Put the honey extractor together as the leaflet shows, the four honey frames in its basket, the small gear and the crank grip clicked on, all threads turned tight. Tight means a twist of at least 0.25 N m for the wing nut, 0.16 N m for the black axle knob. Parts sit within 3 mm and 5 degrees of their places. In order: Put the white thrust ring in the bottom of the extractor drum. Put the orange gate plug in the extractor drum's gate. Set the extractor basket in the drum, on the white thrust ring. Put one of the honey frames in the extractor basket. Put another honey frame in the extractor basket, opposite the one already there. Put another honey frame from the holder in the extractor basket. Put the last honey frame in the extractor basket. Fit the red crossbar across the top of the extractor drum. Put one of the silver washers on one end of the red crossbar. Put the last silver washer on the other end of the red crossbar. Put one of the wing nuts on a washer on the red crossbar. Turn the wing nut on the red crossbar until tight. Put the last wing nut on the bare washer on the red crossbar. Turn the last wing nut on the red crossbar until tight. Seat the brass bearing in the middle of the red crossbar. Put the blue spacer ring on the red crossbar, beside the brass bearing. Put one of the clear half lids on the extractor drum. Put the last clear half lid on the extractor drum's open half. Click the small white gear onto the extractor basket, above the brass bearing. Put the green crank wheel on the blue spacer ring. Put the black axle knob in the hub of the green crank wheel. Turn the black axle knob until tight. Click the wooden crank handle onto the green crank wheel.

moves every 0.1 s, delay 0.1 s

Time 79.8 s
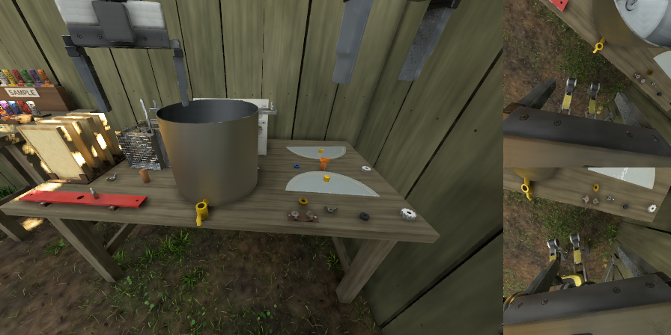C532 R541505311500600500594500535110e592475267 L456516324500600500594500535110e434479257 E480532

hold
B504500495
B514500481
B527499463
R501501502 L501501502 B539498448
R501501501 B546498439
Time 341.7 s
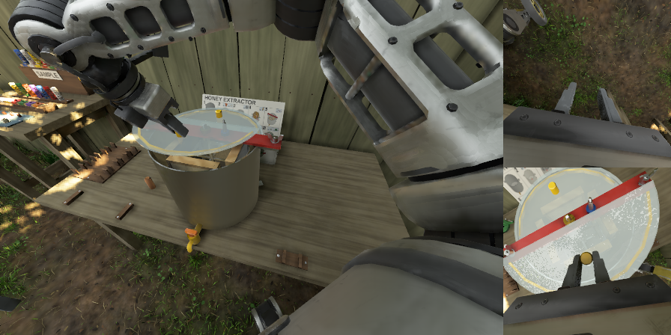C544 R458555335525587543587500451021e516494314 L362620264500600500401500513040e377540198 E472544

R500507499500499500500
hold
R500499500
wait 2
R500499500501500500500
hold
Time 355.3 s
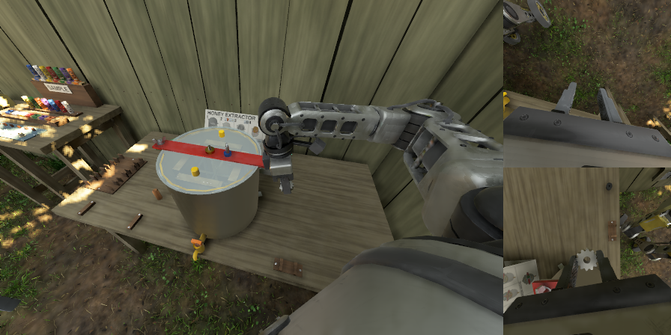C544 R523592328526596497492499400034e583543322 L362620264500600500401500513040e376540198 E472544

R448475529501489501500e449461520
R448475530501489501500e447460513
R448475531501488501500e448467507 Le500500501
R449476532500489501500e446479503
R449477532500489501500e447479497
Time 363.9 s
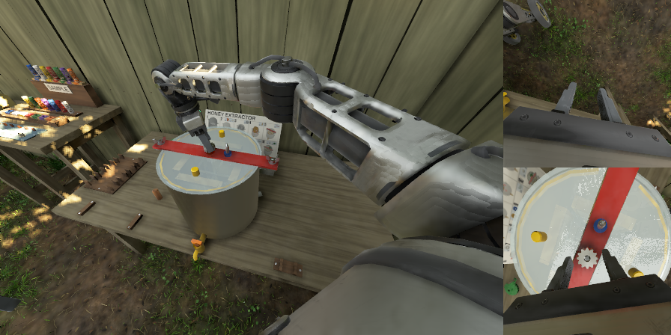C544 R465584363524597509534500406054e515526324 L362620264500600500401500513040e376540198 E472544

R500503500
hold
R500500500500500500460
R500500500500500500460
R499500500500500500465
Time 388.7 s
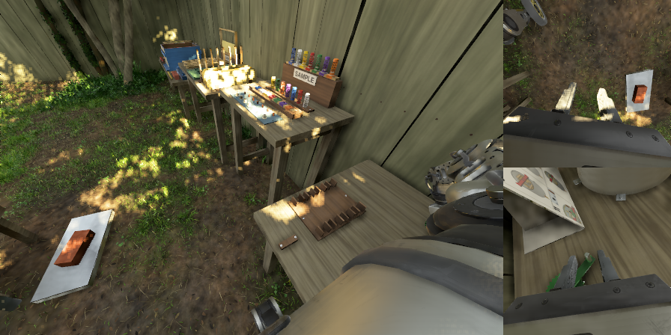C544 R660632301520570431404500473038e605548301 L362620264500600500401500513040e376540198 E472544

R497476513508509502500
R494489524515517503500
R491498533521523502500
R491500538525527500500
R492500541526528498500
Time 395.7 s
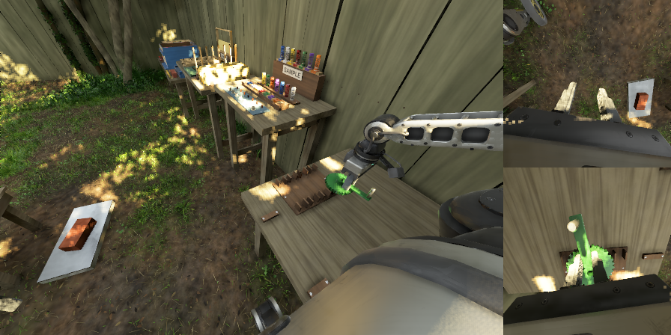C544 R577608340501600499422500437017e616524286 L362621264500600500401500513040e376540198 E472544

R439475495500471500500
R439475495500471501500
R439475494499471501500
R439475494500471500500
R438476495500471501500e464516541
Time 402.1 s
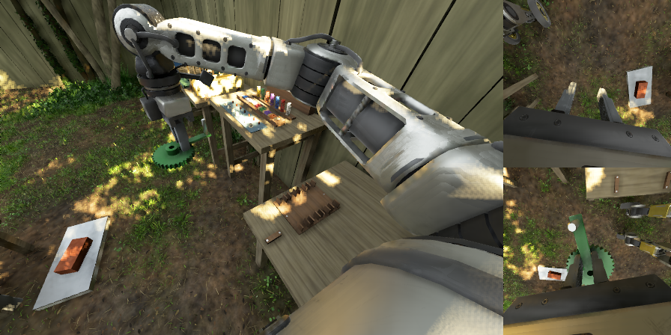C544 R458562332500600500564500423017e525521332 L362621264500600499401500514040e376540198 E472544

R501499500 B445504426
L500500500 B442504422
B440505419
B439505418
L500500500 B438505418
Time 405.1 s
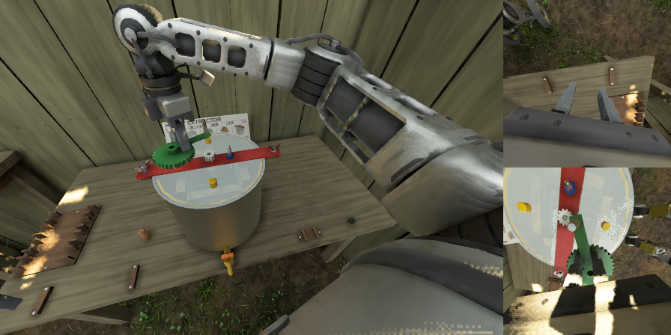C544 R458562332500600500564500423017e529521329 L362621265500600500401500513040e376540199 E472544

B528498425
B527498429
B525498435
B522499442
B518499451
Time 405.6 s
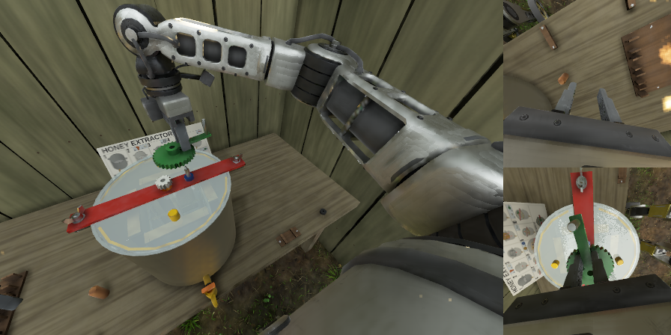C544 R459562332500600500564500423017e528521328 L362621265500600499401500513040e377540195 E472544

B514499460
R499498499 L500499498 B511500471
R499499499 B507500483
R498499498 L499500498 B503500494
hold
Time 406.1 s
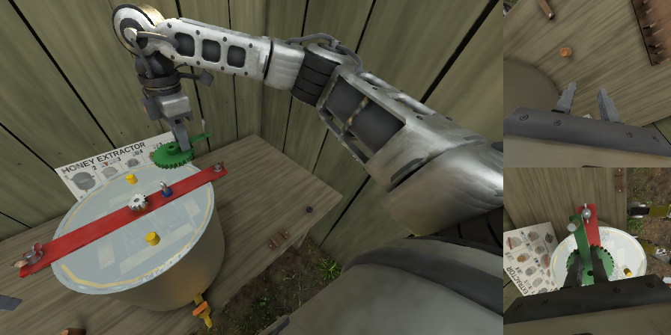C544 R458562332500600500564500423017e529521329 L362621264500600499401500513040e377540198 E472544

hold
hold
hold
R504502497500502500500
R507506493500504500500
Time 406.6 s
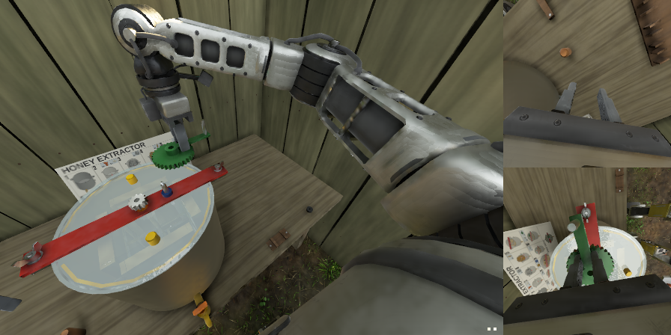C544 R458562332500600500564500423017e529521329 L362621264500600500401500513040e376540198 E472544

R505512495
R502516498
R501511499
R500503500
hold
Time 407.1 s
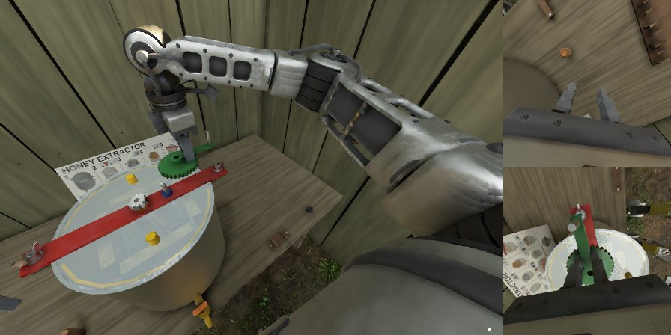C544 R460567330500600500562500421017e531524330 L362621264500600500401500513040e376540198 E472544

hold
hold
hold
R500499499
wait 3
R493501494
R486503488500501500500
R480505483
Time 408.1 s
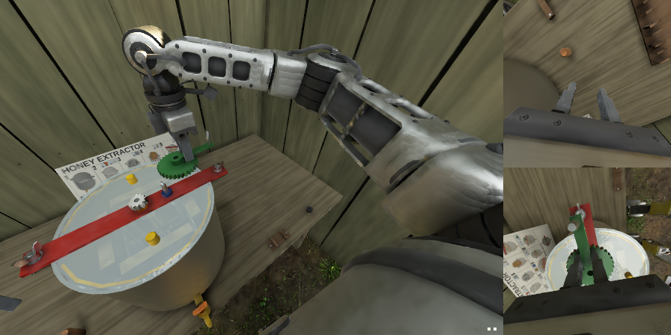C544 R459568329500600500562500421017e530525330 L362620264500600500401500513040e376540198 E472544

R478506482500501500500
R483508486500501500500
R490509491
R496510496
R499511499
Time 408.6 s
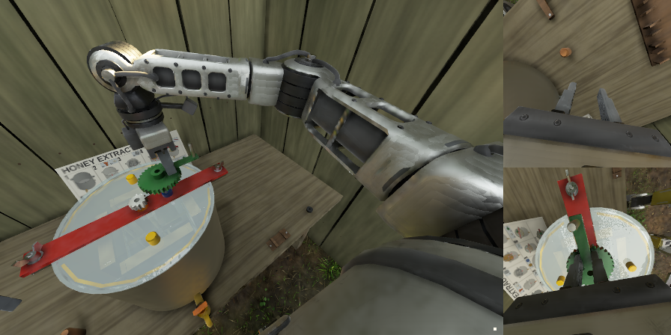C544 R450572322501600500560500420017e521526327 L362621264500600500401500513040e376540198 E472544

R500511500
R500510500
R500506500
hold
hold
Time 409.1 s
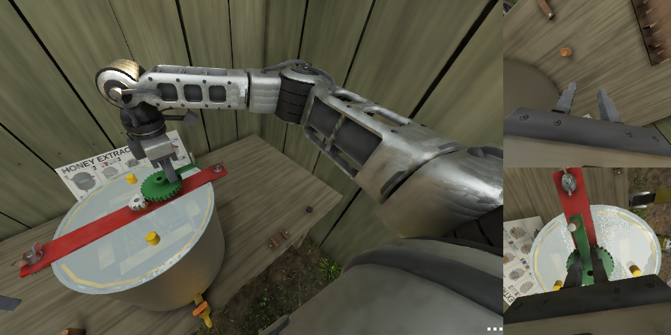C544 R450577321500600500560500420017e521529327 L362621264500600500401500513040e376540198 E472544

hold
R500503500
R500506500
R500508500
R500508499
R500508499
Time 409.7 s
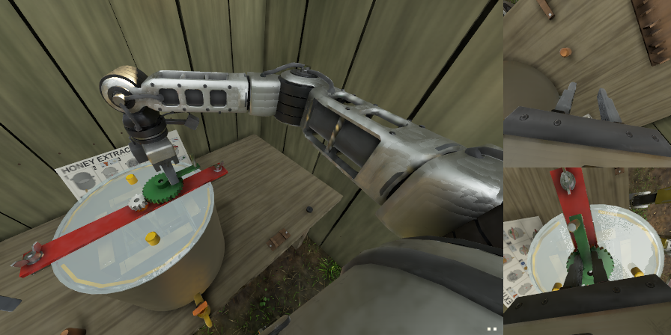C544 R450580322500600500560500420017e521530327 L362621264500600500401500513040e376540198 E472544

R500506500
R500503500
hold
hold
R500500499500501500521
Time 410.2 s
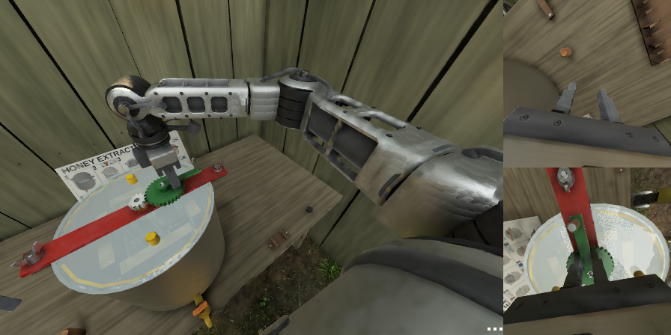C544 R450583322500600500560500420017e521532327 L362621264500600500401500513040e376540198 E472544

hold
hold
hold
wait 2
R500497501
R500489501
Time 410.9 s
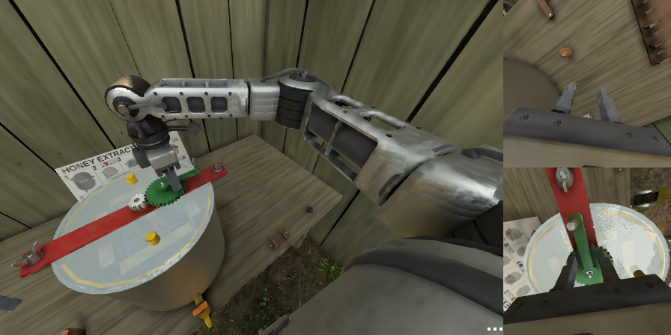C544 R450583321500600500560500420038e521532327 L362621264500600500401500513040e376540198 E472544

R501478500500500500505
R504463500500501500500
R511454502500503500500
R526462506500507500500
R542480510500511499500
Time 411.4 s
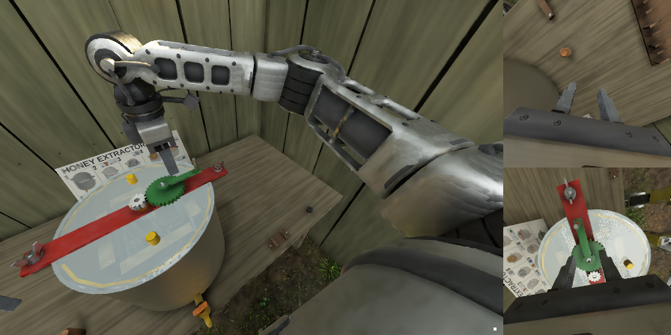C544 R453566322500600500557500418043e523524328 L362621264500600500401500513040e376540199 E472544

R553502513500514499500
R557519514500516499500
R556530513500516499500
R553536512500515499500
R550540512500514499500
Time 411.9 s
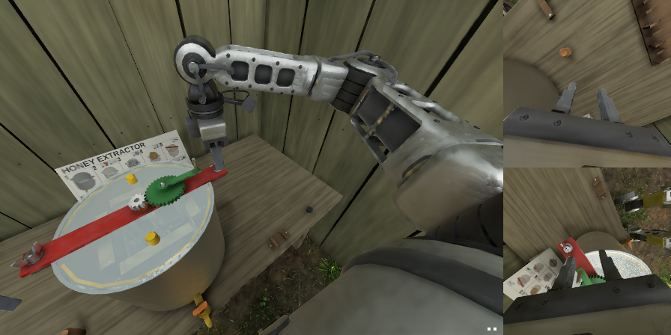C544 R481572329501600501533500406043e549527332 L362620264500600500401500513040e376540198 E472544

R549542512500513499500
R547543511500513499500
R545544511500513500500
R544546511500512500500
R545546512500512500500
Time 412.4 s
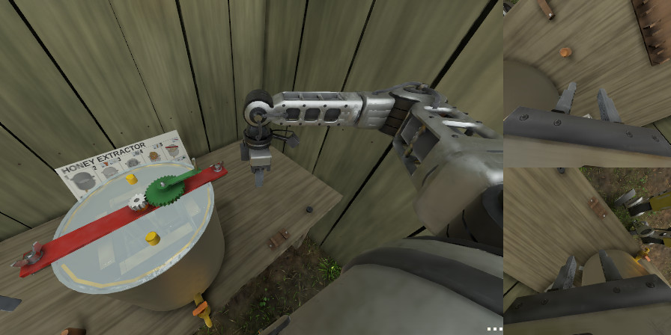C544 R507596335502600500509500400043e575537327 L362620264500600500401500513040e376540198 E472544

R545545512500512500500
R545544513500513500500
R546544513500513500500
R547542514500512500500
R548540514500512501500
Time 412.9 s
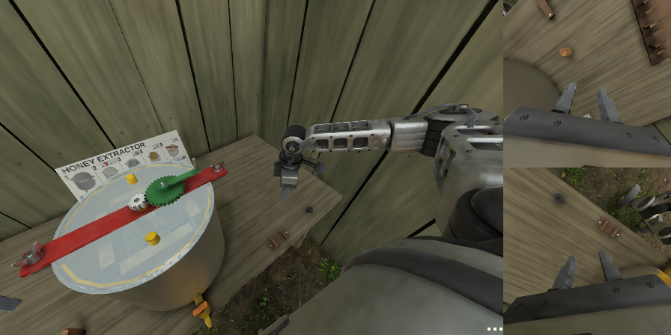C544 R531620342502600499485500401043e592542316 L362620264500600500401500513040e376540198 E472544

R548539515501513501500e515499487
R548539515501513501500
R547540515501512501500
R543544513500510500500
R534545511500508500500
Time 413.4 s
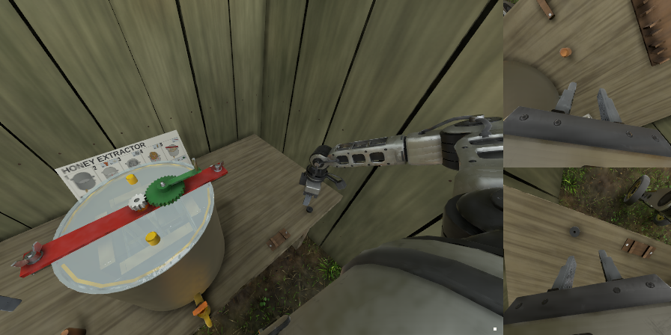C544 R557642350500600500463500407043e599543310 L362621264500600500401500513040e376540198 E472544

R520538507500505500500
R508527503501502500500
R502514501501501500500
hold
R499500500
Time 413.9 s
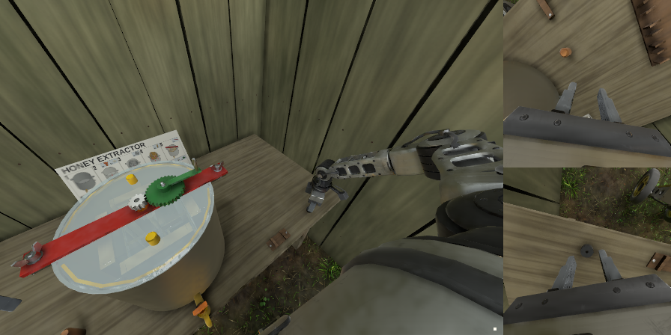C544 R565657353500600500457500410043e595551311 L362621264500600500401500513040e376540198 E472544

hold
R499501500
R499505500
R499511500500499500500
R500514500
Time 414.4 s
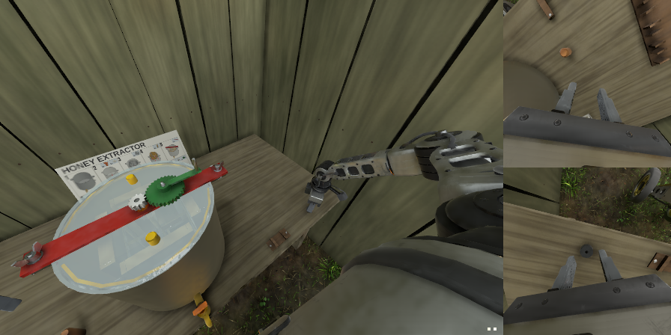C544 R564658353500600500457500410043e595551312 L362621264500600500401500513040e376540198 E472544

R500515500
R500513500
R500511500
R500507500
hold
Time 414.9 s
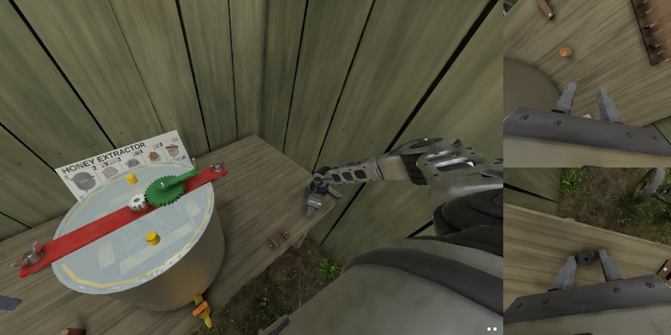C544 R565665352500600500458500409043e591556312 L362621264500600500401500513040e376540198 E472544

hold
R500500500500500500460
R500500500500500500460
R500500500500500500471
hold
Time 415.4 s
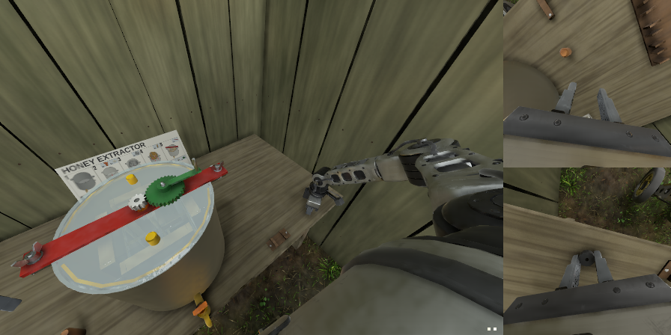C544 R564666353500600500458500409026e591557313 L362621264500600500401500513040e376540198 E472544

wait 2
R500489500
R498478500500499500500
R489467498500492500500
R478461495500484500500
R466458493500476500500
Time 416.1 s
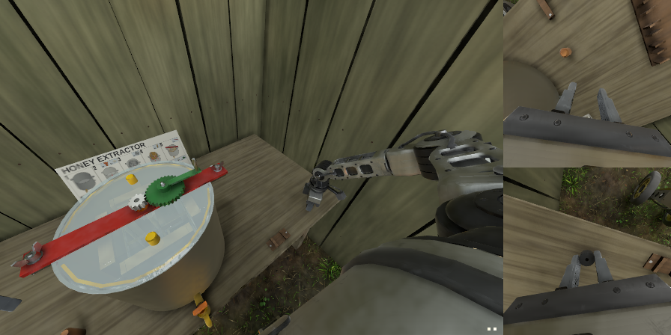C544 R561655352500600500465500406026e594552312 L362621264500600500401500513040e376540198 E472544

R457457490499469500500e500484505
R453458488499465500500
R452459487499465500500
R452460486499465500500
R453459485500464500500
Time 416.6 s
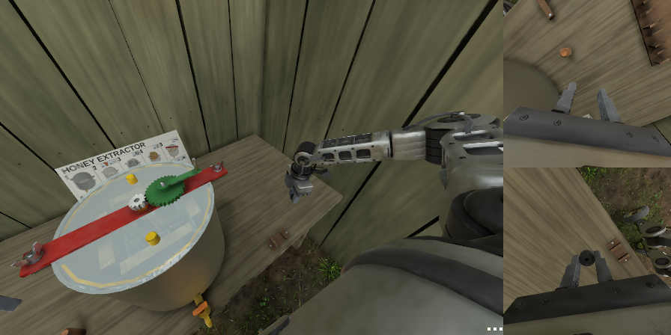C544 R540634347500600500517500401026e594544314 L362621264500600500401500513040e376540198 E472544

R453459484500464501500
R453459483500464500500
R453460483500464500500e471490519
R453460482499464500500
R453460482499464500500
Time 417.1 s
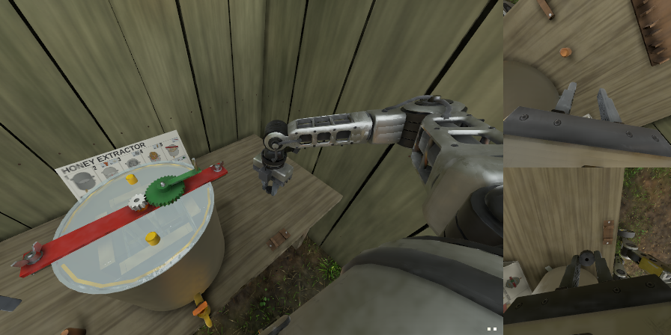C544 R512610337500600500580500439026e584541322 L362621264500600500401500513040e376540198 E472544

R453460482500465500500
R452461483500465500500
R452461484500466500500
R450462485500466500500
R450463485500466500500
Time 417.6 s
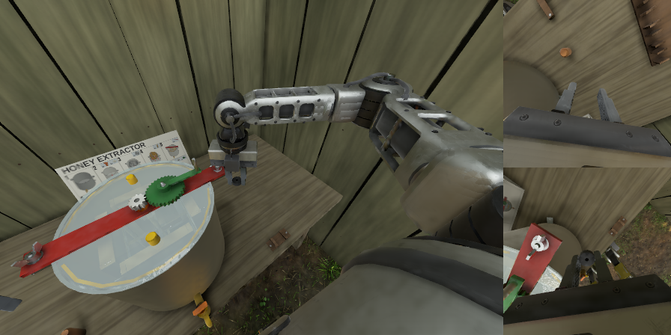C544 R487589328500600500600500501026e561534331 L362621264500600500401500513040e376540198 E472544

R449464486500467501500
R448464487500467501500
R447466488500467500500
R447468488500468500500
R453474490500472501500
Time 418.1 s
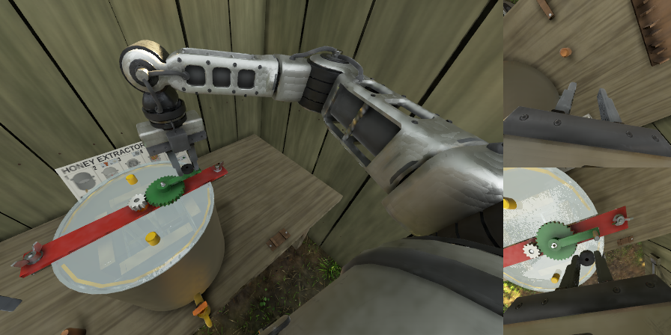C544 R459569320501600500581500559026e532525330 L362621264500600500401500513040e376540198 E472544

R461482492500477501500
R476495496500485500500
R489505499500493500500
R497507500
hold
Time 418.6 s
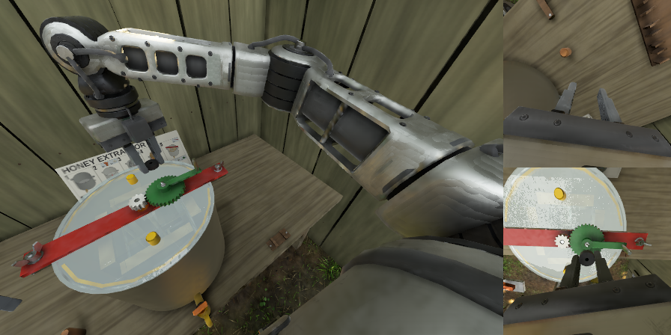C544 R444565317501600499560500580026e515521324 L362621264500600500401500513040e376540198 E472544

hold
hold
R501508501
R501515500501500501500
R501520500
R501521500
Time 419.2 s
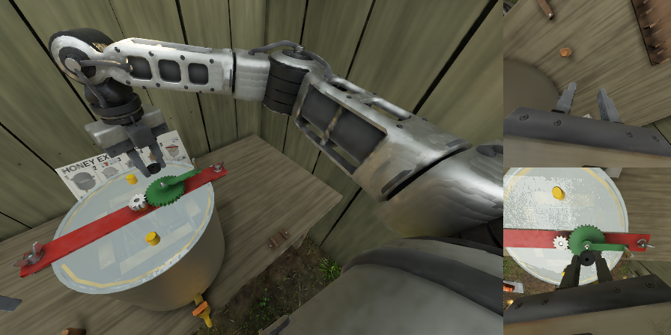C544 R445568317500600500560500580026e516523324 L362621264500600500401500513040e376540198 E472544

R501518500
R500514500
R500511500
R500509500
R500506500
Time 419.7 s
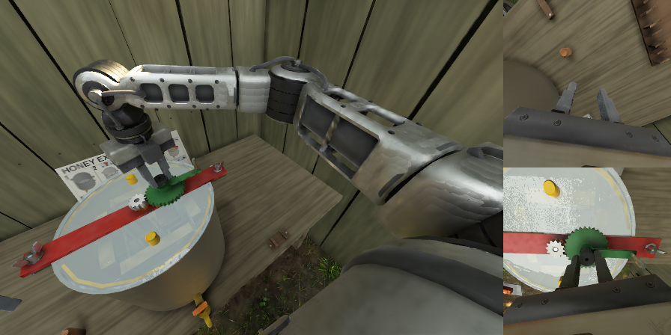C544 R445577317500600500560500580026e517528325 L362621264500600500401500513040e376540198 E472544

hold
hold
R500501500500522500500
R500501500500544500500
R499501500500554500500
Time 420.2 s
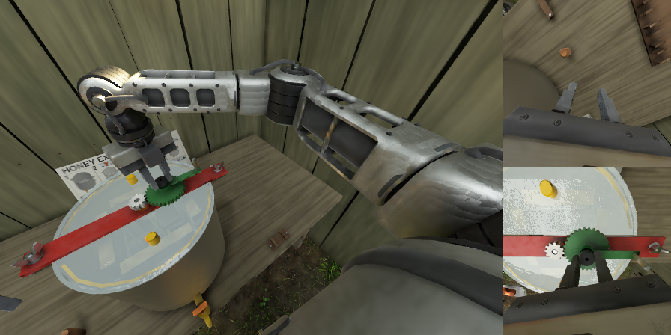C544 R445578317499600500569500572026e517528325 L362621264500600500401500513040e376540198 E472544

R499501500500555500500
R499501500500555500500
R499501500499555500500e498496499
R499501501499555500500
R499501501500555500500
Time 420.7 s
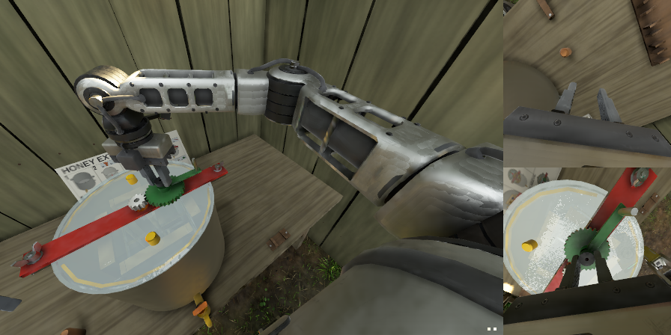C544 R444578317500600500598500482026e516527325 L362620264500600500401500513040e376540198 E472544

R499501501500555500500
R499501501500554500500
R500501501500554500500
R500501501500554501500
R500501501500555500500
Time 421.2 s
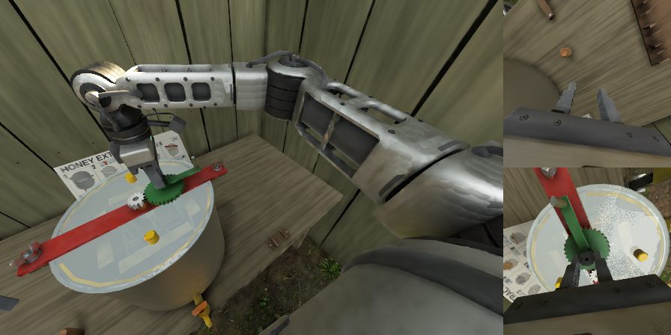C544 R444577318500600500537500407026e516525325 L362619264500600500401500513040e376539198 E472544

R500501501500555500500
R500501501500554500500
R501501501500554500500
R501501501500554500500
R501501501500554500500
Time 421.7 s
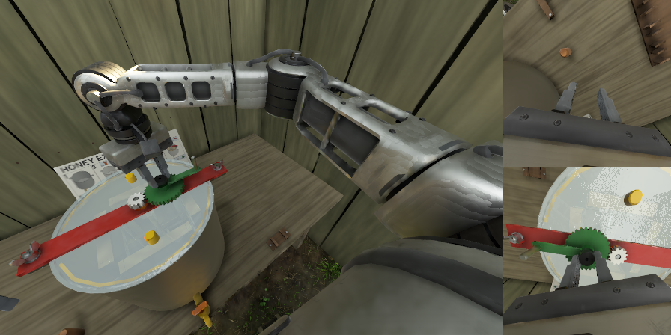C544 R444577318500600500441500419026e516524325 L362619264500600500401500513040e376539198 E472544

R501501501500554500500
R501501501500555500500
R501501501500555500500
R501501500500554501500
R501501500500554501500
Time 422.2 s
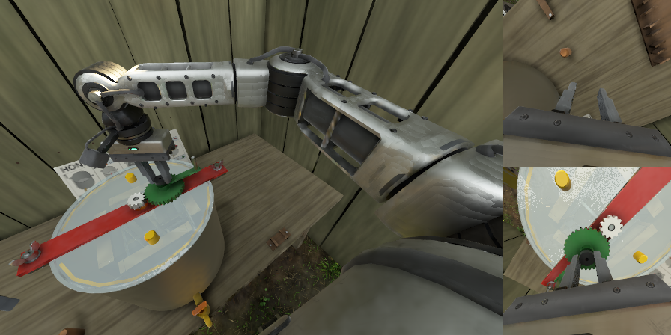C544 R444577318500600500400500506026e516524325 L362619264500600500401500513040e376539198 E472544

R501501500500554500500
R501501500500554500500e501502501
R501501500500547501511
R500501500500509500500
R499500499500468500500
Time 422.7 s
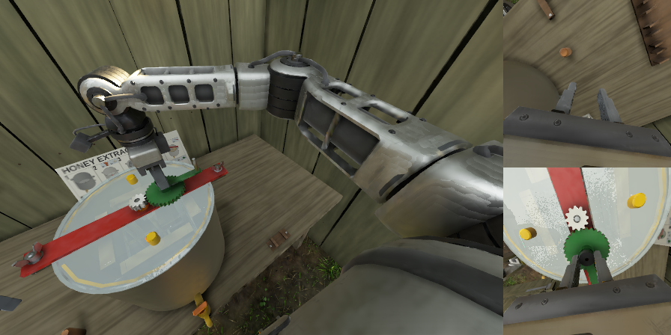C544 R445579318500600500441500581026e517525325 L362620264500600500401500513040e376540199 E472544

R498499498500448500500
R499500499500445500500
R500500500500444500500
R500500501500444500500
R500500500500444500500
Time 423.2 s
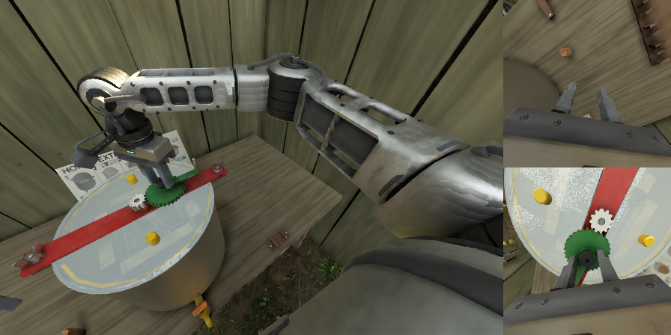C544 R444579318500600500402500520037e516526325 L362621264500600500401500513040e376540198 E472544

R500500500500444500500
R500499500501444500500
R500499500501444500500
R500500500500444500500
R500500500500444500500
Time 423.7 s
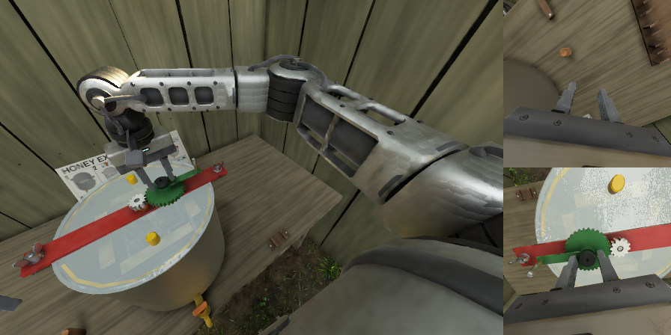C544 R444579318500600501433500426037e516526325 L362621264500600500401500513040e376540198 E472544

R500500500500444500500
R500500500500444500500
R500501500500444500500
R500500500500444500500
R500500500500444500500
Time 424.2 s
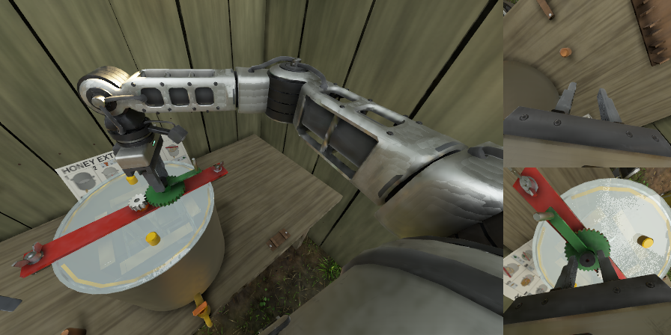C544 R444579318500600500530500405037e516527325 L362621264500600500401500513040e376540198 E472544

R500500500500444500500
R500500500500444500500
R500500500500445500500
R500500500501445500500
R500500500501444500500
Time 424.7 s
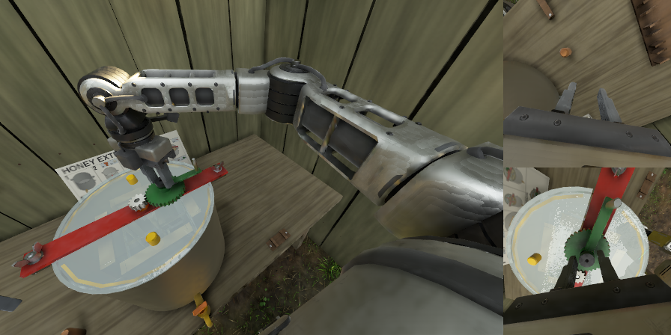C544 R444579318500600500597500477037e516528325 L362621264500600500401500513040e376540198 E472544

R500500500500444500500
R500500500500444499500
R500500500500444499500
R499500500500444500500
R500500500500444500500
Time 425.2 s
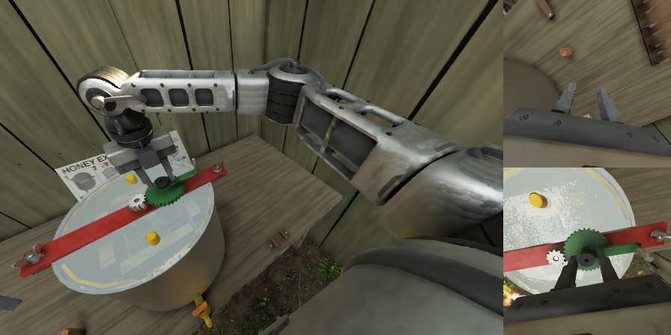C544 R444579318500600500570500572037e516528325 L362621264500600500401500513040e376540198 E472544

R500500500500448500500
R500500500500467500500
R500500500500488500500
hold
hold
